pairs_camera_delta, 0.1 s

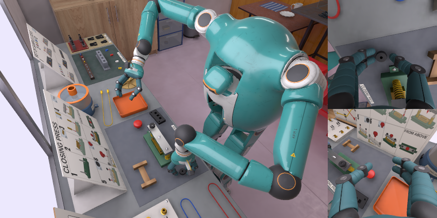R -172 -63 970, -34 94 -9, -90 -29 33, 45, tips 0 -31 145, 12 30 146, -12 30 147. L 73 250 864, 2 70 71, -97 19 -16, 31, tips 0 25 145, 12 -24 146, -12 -24 147. Base. Camera 809, -1 -70 -71

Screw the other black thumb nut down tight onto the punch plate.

R: position x=+0 y=+0 z=+0 grip=+1 thumb thumb_x=+0 thumb_y=+1 thumb_z=+1 index index_x=+0 index_y=+0 index_z=+0 middle middle_x=+0 middle_y=+1 middle_z=+0 | L: position x=+0 y=+0 z=+0 grip=-10 thumb thumb_x=+0 thumb_y=-5 thumb_z=+0 index index_x=+0 index_y=+4 index_z=+1 middle middle_x=+0 middle_y=+5 middle_z=+0
